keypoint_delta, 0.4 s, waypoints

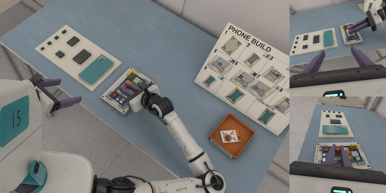R -11 1010 625, -55 54 64, 76 0 65, 18. L -217 909 536, 48 67 57, 76 0 -65, 100. Base. Camera 1061, 7 86 50, 100 -8 0

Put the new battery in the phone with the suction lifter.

R498504498513502510486502486 L500500501 B500500500
